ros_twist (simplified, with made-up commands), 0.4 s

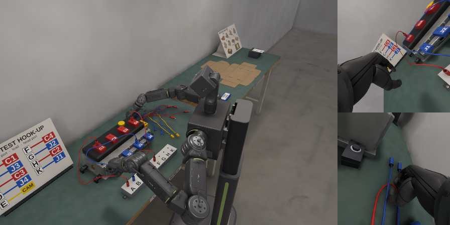R 653 -206 -3, 0 0 -100, 70 71 1, 8, tips 15 25 90, 15 55 91, 5 36 63, -8 34 55, -18 33 50. L 380 429 236, 30 11 -95, -92 29 -26, 14, tips 12 -21 104, 13 -59 105, 5 -36 62, -8 -34 56, -18 -33 50. Base. Camera -135 1075 1137, 29 -76 -58, -93 -36 1

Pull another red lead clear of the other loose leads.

right_twist: {linear: {x: 0.000, y: 0.000, z: 0.000}, angular: {x: 0.00, y: 0.00, z: 0.00}}
right_gripper: {position: 0.000}
right_thumb: {thumb_x: 0.001, thumb_y: 0.013, thumb_z: -0.001}
right_index: {index_x: 0.003, index_y: -0.019, index_z: 0.000}
right_middle: {middle_x: 0.000, middle_y: 0.000, middle_z: 0.000}
right_ring: {ring_x: 0.000, ring_y: 0.000, ring_z: 0.000}
right_little: {little_x: 0.000, little_y: 0.000, little_z: 0.000}
left_twist: {linear: {x: 0.000, y: 0.000, z: 0.000}, angular: {x: 0.00, y: 0.00, z: 0.00}}
left_gripper: {position: 0.014}
left_thumb: {thumb_x: 0.000, thumb_y: 0.000, thumb_z: 0.000}
left_index: {index_x: 0.000, index_y: 0.000, index_z: 0.000}
left_middle: {middle_x: 0.000, middle_y: 0.000, middle_z: 0.000}
left_ring: {ring_x: 0.000, ring_y: 0.000, ring_z: 0.000}
left_little: {little_x: 0.000, little_y: 0.000, little_z: 0.000}
cmd_vel: {linear: {x: 0.000, y: 0.000}, angular: {z: 0.000}}
